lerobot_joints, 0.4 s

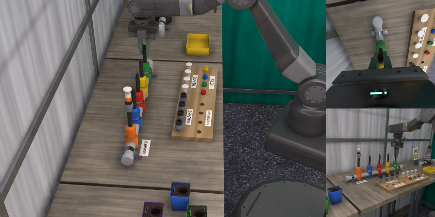R joints -19 47 49 0 84 85, 686 144 150, 0 0 -100, -91 -41 0, 14. Torso joints 404. Base. Camera -189 1369 1063, 43 -66 -62, -84 -53 -1
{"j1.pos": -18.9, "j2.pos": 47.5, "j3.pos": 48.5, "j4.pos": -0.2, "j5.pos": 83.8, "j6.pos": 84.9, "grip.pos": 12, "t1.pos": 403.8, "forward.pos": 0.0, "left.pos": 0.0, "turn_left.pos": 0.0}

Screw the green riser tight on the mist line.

{"j1.pos": -19.0, "j2.pos": 47.5, "j3.pos": 48.5, "j4.pos": -0.2, "j5.pos": 84.1, "j6.pos": 136.9, "grip.pos": 7, "t1.pos": 403.8, "forward.pos": 0.0, "left.pos": 0.1, "turn_left.pos": 0.0}
